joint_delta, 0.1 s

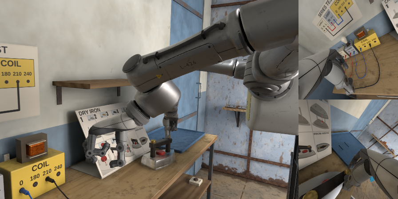R joints 99 20 -103 95 -88 96 -9, 478 -27 119, 0 0 -100, 17 -99 0, 10, tips 17 33 122, 18 69 124, 7 49 68, -11 46 60. L joints 94 121 -112 121 -125 38 -124, 455 552 210, 13 11 -99, -94 -29 -16, 19, tips 16 -26 122, 17 -75 123, 6 -47 80, -11 -43 71. Torso joints 738. Base. Camera 138 998 448, 40 -91 -13, -91 -40 3

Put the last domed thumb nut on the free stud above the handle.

R521507494555439476426501t500499500i500500500m500500500r500500501 L500500500500500500500501t499500500i499500500m500500500r500500500 B500500500
